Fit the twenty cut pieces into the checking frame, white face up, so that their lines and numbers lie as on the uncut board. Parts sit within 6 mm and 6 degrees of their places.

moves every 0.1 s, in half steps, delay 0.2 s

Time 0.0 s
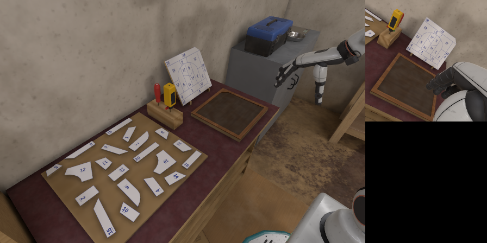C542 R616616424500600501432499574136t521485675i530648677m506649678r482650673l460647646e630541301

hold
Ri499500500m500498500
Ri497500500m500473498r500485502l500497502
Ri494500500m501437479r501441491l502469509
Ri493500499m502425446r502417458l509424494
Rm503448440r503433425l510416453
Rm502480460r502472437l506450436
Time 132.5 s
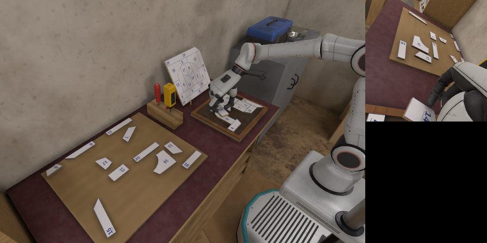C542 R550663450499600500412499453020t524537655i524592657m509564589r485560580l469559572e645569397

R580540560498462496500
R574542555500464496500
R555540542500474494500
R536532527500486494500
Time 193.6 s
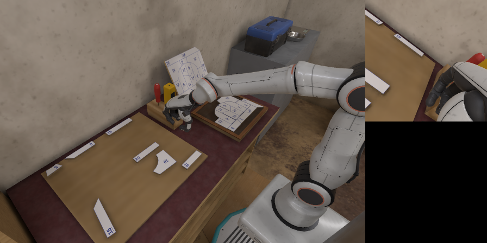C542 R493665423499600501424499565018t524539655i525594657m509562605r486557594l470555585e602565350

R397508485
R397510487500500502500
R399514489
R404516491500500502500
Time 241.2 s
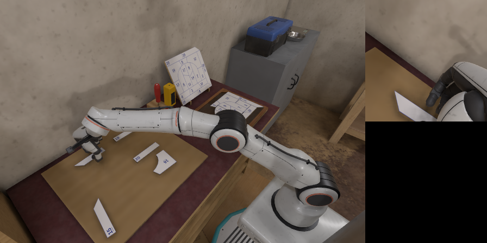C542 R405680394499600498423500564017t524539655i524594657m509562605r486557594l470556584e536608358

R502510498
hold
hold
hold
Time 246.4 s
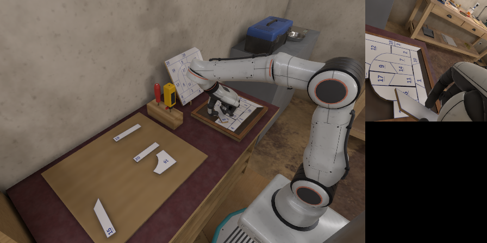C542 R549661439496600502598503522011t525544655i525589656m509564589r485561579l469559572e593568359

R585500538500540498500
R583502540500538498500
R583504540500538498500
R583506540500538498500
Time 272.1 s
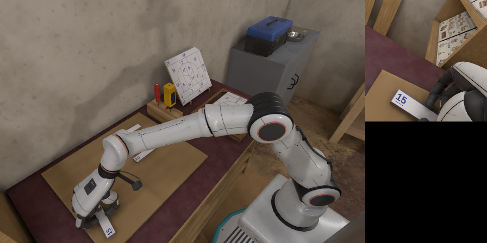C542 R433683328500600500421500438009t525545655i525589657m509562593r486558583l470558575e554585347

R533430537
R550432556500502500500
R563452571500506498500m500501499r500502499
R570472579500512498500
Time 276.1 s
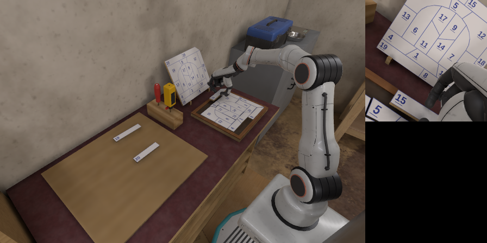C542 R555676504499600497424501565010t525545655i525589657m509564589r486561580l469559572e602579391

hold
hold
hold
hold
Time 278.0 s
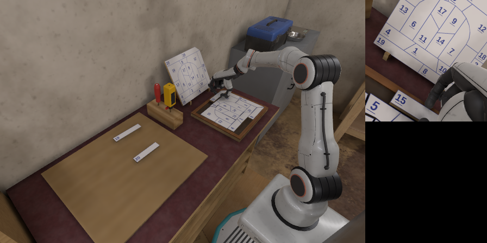C542 R556679504498600497425500566010t525545655i525589657m509564589r486561580l469559572e603580393

R502502496
hold
R500500498
hold
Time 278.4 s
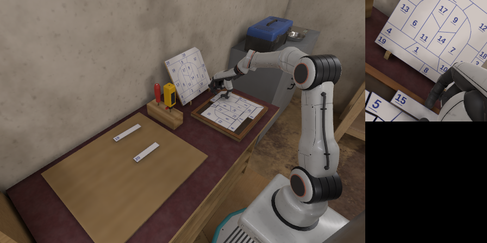C542 R556680504498600497425500566010t525545655i525589657m509564589r486561580l469559572e603579392

R500500500t501509496i501492497
Rt500503499i500497499
Rt500499500i500501500
R500498498t500498500
Ri500502500
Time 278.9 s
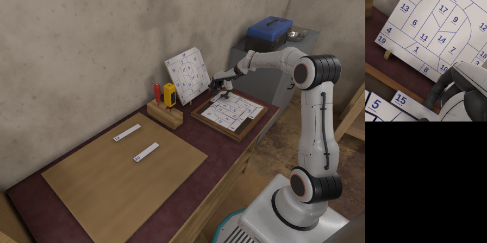C542 R556680504498600497425500566010t524545655i525589657m509564589r486561580l469559572e603580393

Rt500498500m500499505r500499502l500499502
Rm500499508r500500505l501497507
Rm500499508r500498505l501498505
Rm500500509r500497509l502497505
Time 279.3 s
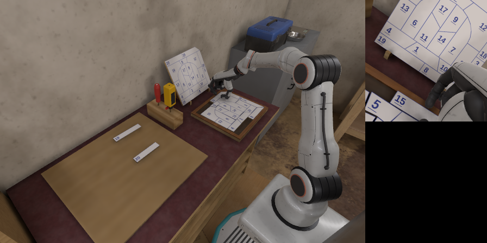C542 R556680504498600497425500566013t524543654i525591657m509563590r486561580l469559573e603580393

Rm500500508l501498504
Rm500499506r500501505l501498504
R500496496m500500503r500500503
R497482490l500500502
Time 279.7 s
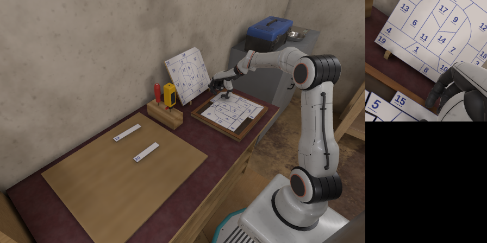C542 R556680504498600497425500566013t524542655i525591657m509562602r486557590l470555580e603580393

R490466477m500500501r500499502
R476460450l500501501
R463464423t500497500i499503500l500501501
R456472409
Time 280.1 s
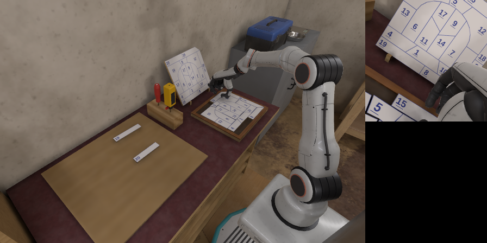C542 R555676502497600497425500566013t524542655i525591657m509562605r486557593l470554583e603578390

R453478404
R451484402
R451486402
R453488404
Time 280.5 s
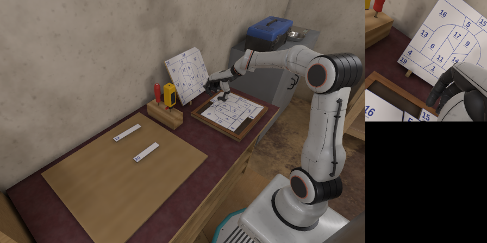C542 R546670484497600498425499566017t524539654i524594657m509562605r486557594l469555584e602570374

R451488404498500500500
R451488406
R447488406500500498500
R444490410
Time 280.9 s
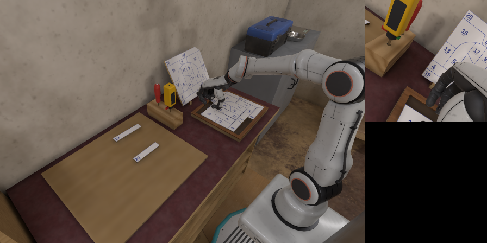C542 R535668463497600498425499566017t524539654i524594657m509562605r486557594l469555584e604566358

R440492411
R438496415
R432498419498500500500
R427502423
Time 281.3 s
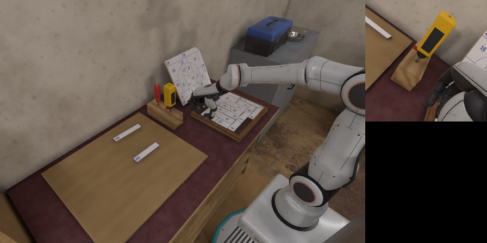C542 R523666443498600499425499567017t524539654i524594657m509562605r486557594l469555584e608565347

R423506428
R417510432
R412512438500500500500
R412516441
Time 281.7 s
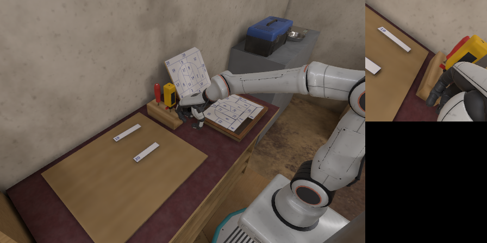C542 R508666426499600499425500567017t524539654i524594657m509562605r486557594l469555584e609565345

R410520447
R409524451
R407526455500502502500
R409530457
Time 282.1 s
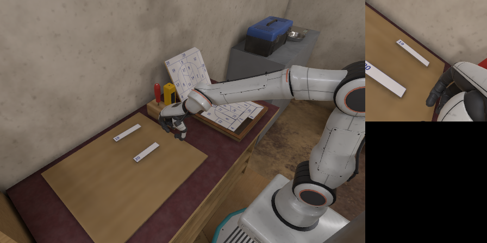C542 R488670413500600499425501567017t524539655i524594657m509562605r486557594l469555584e600565350

R417532462
R438532473
R459526485
R482514495
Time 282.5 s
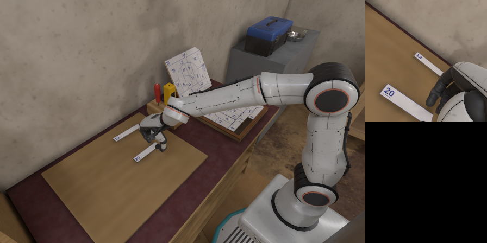C542 R468676403501600499426501567017t524539655i524594657m509562605r486557594l469555584e585569353

hold
hold
hold
hold
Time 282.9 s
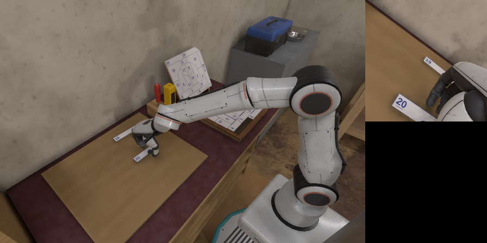C542 R462680401500600499426501567017t524539655i524594657m509562605r486557594l469555584e579571354

R506500502
R506500504
hold
hold
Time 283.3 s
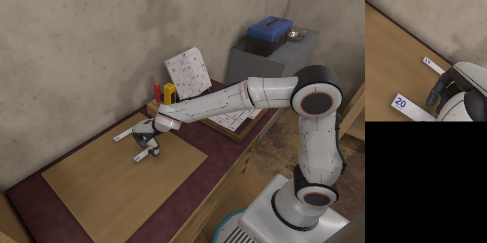C542 R463680401499600499426500567017t524539655i524594657m509562605r486557594l469555584e580571354

hold
R502502498500498500500
R502508498
R502510498
R502510500
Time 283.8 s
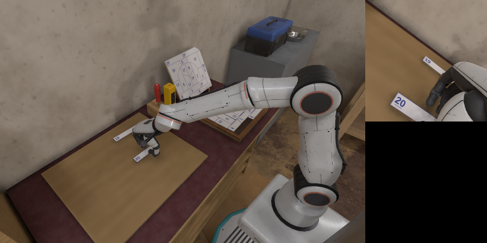C542 R463681401499600499425500567017t524539655i524594657m509562605r486557594l469555584e580571354

hold
hold
hold
Rt500507500i501494500
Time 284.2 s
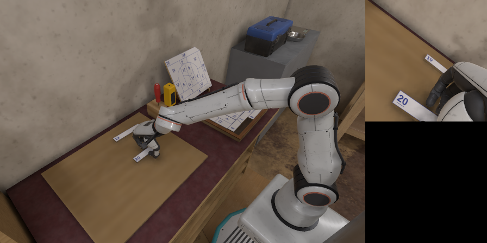C542 R463683401499600499425500567017t524539655i524594657m509562605r486557594l469555584e579571355

R502500500i501489500
Ri501494500
Rt500497500i500499499
Rt501502498i501496497m500500498r500500499l501500499
Rt501507497i502491496m500499495r500500496l501501496
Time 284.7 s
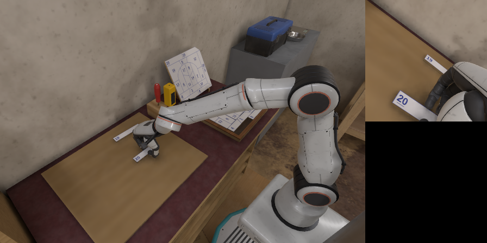C542 R463683401499600499425500567010t524544655i525588658m509562605r486557594l469555584e579571355

Rt501512496i502488495
Rm500500495r500500496l501501496
Rt501513495i502487494m500500495r500500496l501501497
Rm500500496r500500496l501501497
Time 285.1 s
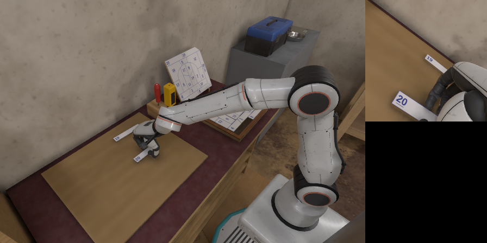C542 R463683401499600499425500567010t525543655i525587657m509561601r486557590l470556581e579571355

Rm500500496r500501496l500501497
Rm500500496r499501496l500501497
Rm500500496r499501496l500501497
R504488500m500501496r500501496l500501497
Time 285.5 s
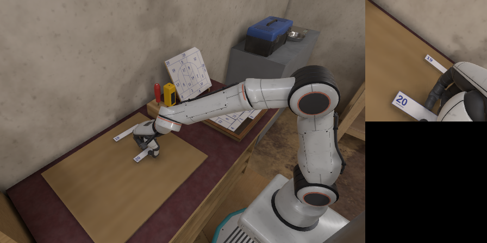C542 R463683401499600499425500567010t525543655i525587657m509561595r486558586l470557577e579571355

R506472500
R519450509m500502498r500502498
R543436521
R564436533
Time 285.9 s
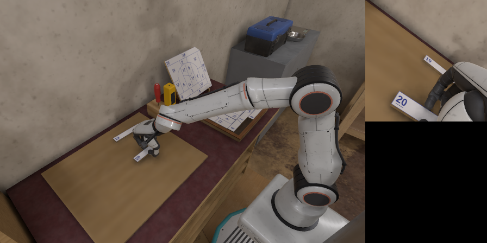C542 R463680401499600499425500567010t525543655i525587657m509562590r486559581l469559573e580571354

R579450540r499501499l500501499
R589468545
R593480549
R595490549
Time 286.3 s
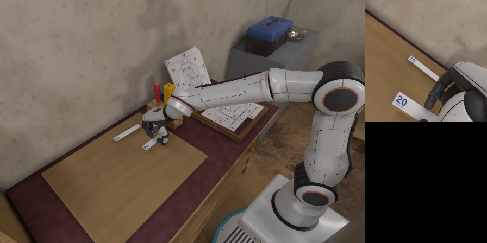C542 R475668408499600499425500567011t525543655i525587657m509563589r486560580l469559572e593567352

R595496549498498500500
R595498549
R593498551
R590500557
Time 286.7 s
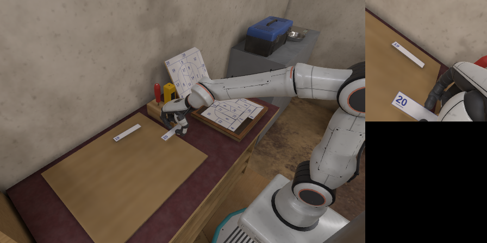C542 R495665419498600499425500566011t525543655i525587657m509563589r485561579l469560572e605565348

R584502564
R571504575
R558508586500498498500
R545512594
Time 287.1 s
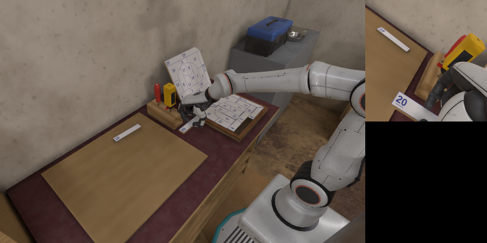C542 R514665431498600498425499566011t525543655i525587657m509563589r485561579l469560572e610565345

R539514597
R537514597
R535516597
R533520595502500500500
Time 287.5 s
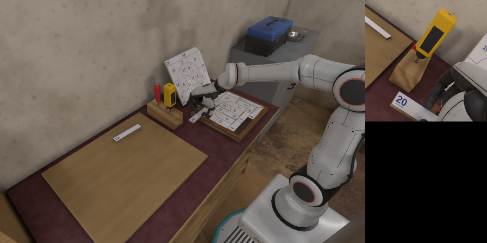C542 R524668451499600498424500565011t525543655i525587657m509563589r485561579l469560572e605565354

R531524593
R526526578502500500500
R518528553
R508522525
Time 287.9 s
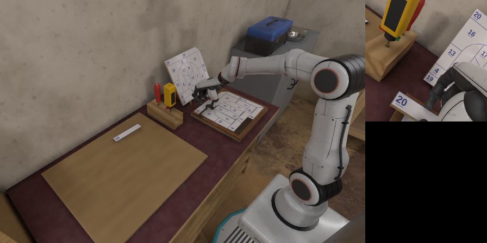C542 R531672472499600497424501565011t525543655i525587657m509563589r485561579l469560572e600569369

R504510506
hold
R500496498
hold
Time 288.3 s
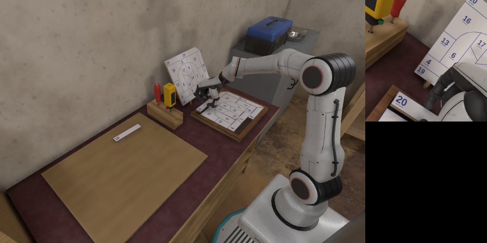C542 R534677480499600498424501565011t525543655i525587657m509563589r485561579l469560572e598571376

R500500498
R498502498500502498500
R498504498500504496500
R498504498500502498500
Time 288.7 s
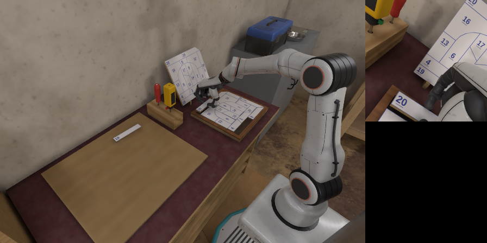C542 R534677480499600498424500565011t525543655i525587657m509563589r485561579l469560572e598571375

R500506498
R500506498
R502504498
R506500496
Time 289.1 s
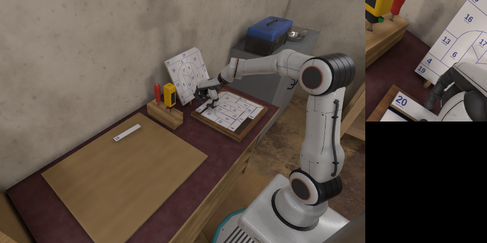C542 R533678480500600498425502566011t525543655i525587657m509563589r485561579l469560572e598572376

R506500496
R504500496
R502502498
R502504498
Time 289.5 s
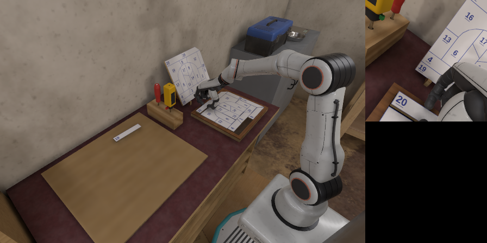C542 R534679479500600498425501566011t525543655i525587657m509563589r485561579l469560572e598571375

R500504498
R498502500
Rt501507497i501494497
Rt500501500i500499500
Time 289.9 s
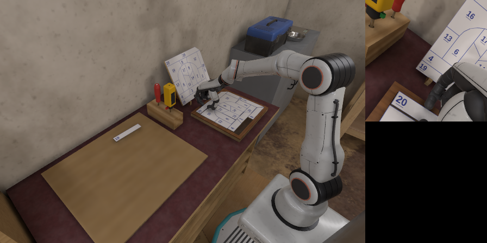C542 R534680479500600498425501566011t525543655i525587657m509563589r485561579l469560572e598572376

Rt500499500i500501500
Rt500498500i500502500
Rt500497500i500503500
Rt500499500i499504500m500499506r500500504l501498504
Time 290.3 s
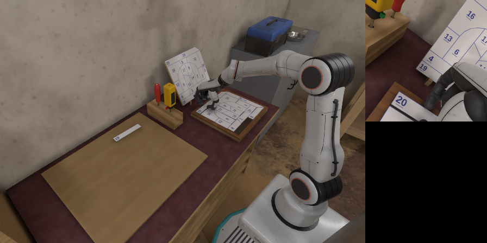C542 R534680479500600498425501566012t525542655i525587657m509563589r485561579l469560572e598572376

Rm500498510r500498505l500499505
Rm500499508r500499504
Rt500501500m500500505r500499503l500500503
Rm500500505r500500503l502497505
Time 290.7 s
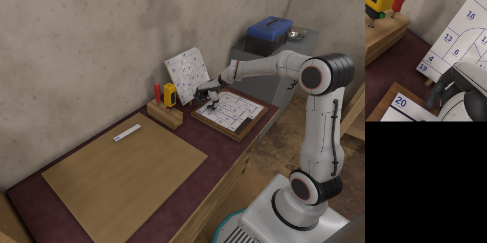C542 R534680479500600498425501566014t524540655i524591657m509562597r486559584l469559576e598572376

Rt500501499m500500505
Rr500500503l501498504
Rm499500502r500500503
Rr500500503l500500503
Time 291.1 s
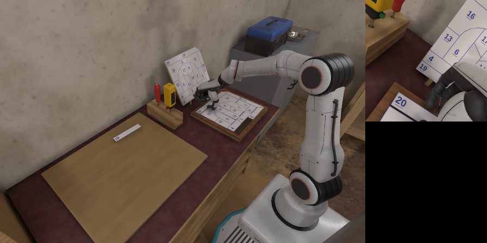C542 R534680479500600498425501566014t525541655i524592657m509562603r486559587l470556581e598572376

Rm500500501r500500503
R500498496
Rr500499502
hold
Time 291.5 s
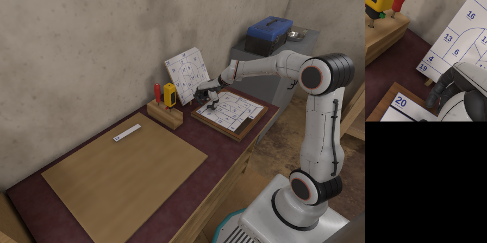C542 R534680479500600498425501566013t525542654i524592657m509561605r486559592l469556584e598572376

R500498498r500499501
Rr500499501
R500496498
R500478498
R496454498
R486424495
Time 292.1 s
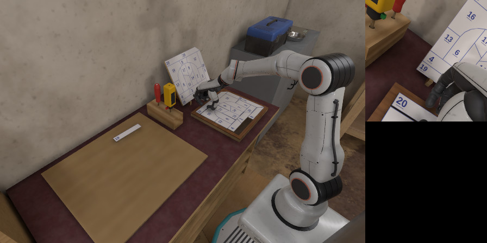C542 R533680479500600498425501566013t525542654i524592657m509561605r486557594l469556584e598572376

R473406492t500498500i500502500
R461398489
R451402486
R441408484500502500500m500500501
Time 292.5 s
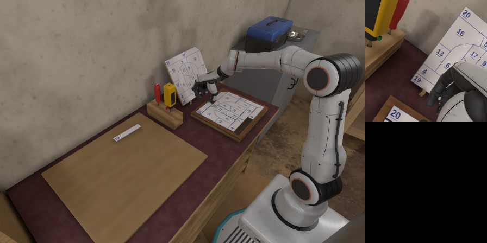C542 R530665478500600499425501566014t524541654i524592657m509561605r486557594l469556584e599570371

R433412481
R427418477
R426424473
R422426466
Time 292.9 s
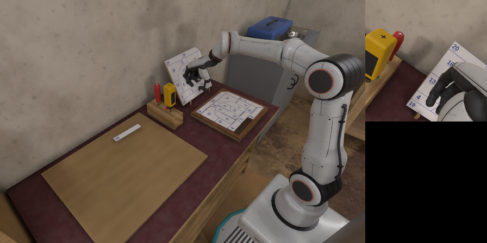C542 R517645475500600499426501567016t524540654i524594657m509561606r486557594l469556584e597569368

R423432462500502500500
R421442452
R420452442
R419470434500500502500
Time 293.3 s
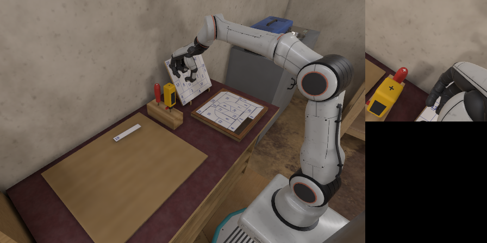C542 R501629468501600498426501567016t524540654i524594657m509561606r486557594l469556584e592570369

R419494432
R421522434500500502500
R424542438502502502500
R428560447
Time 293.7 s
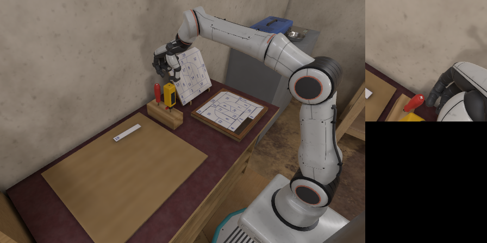C542 R483623454500600498427501568016t524540654i524594657m509561606r486557594l469556584e586571367

R429568455
R430576463
R434578469
R434584473500502502500
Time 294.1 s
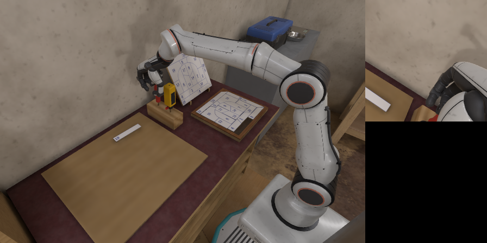C542 R466635442500600499427501569016t524540654i524594657m509561606r486557594l469556584e579573366

R435586477
R439586480
R443588482
R447592484
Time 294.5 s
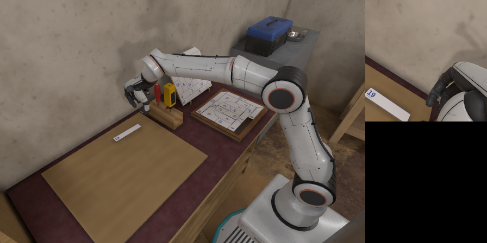C542 R451653436501600498428501569016t524540654i524594657m509561606r486557594l469556584e568579368

R453592489502502504500
R470574494
R484552497
R498524502
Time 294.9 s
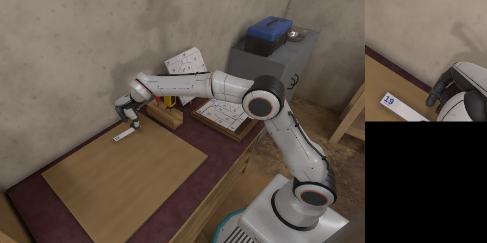C542 R438673432500600499428501570016t524540654i524594657m509561606r486557594l469556584e557587370

hold
hold
R502496500
hold
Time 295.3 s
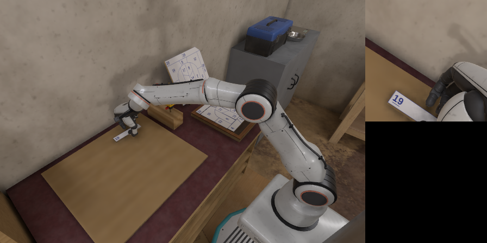C542 R436680431499600499428500570016t524540654i524594657m509561606r486557594l469556584e555590370

hold
hold
R504496502
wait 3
R502504500
